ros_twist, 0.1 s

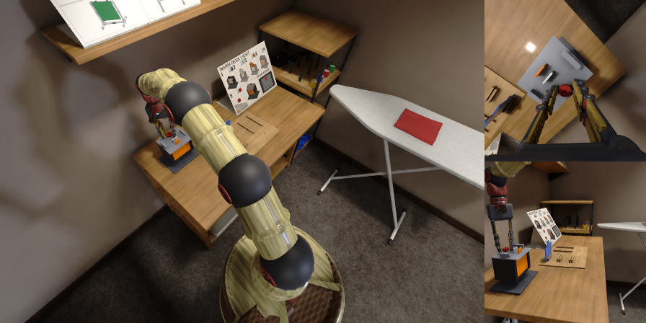R 803 -39 167, -1 0 -100, 62 78 -1, 35. Camera 36 144 945, 43 -37 -82, -65 -76 0

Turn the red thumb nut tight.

twist: {linear: {x: 0.000, y: 0.000, z: 0.000}, angular: {x: 0.03, y: -0.03, z: 2.05}}
gripper: {position: 0.035}
